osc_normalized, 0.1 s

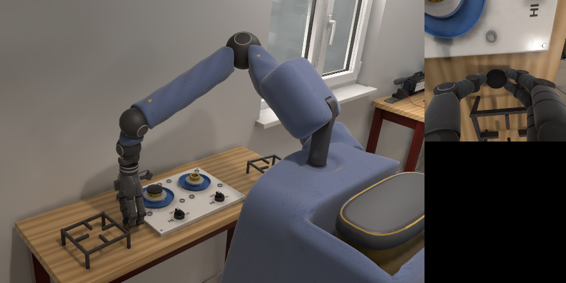R 673 88 21, 1 1 -100, -99 11 -1, 37, tips 0 -30 176, 15 29 178, -15 30 178. Base. Camera -396 716 871, 67 -62 -41, -66 -75 6

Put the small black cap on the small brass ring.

[0.015, -0.062, 0.132, 0.001, -0.001, -0.021, 0.72, 0.000, 0.000, 0.000, 0.000, 0.000, 0.000, 0.000, 0.000, 0.000, 0.000, 0.000, 0.000]
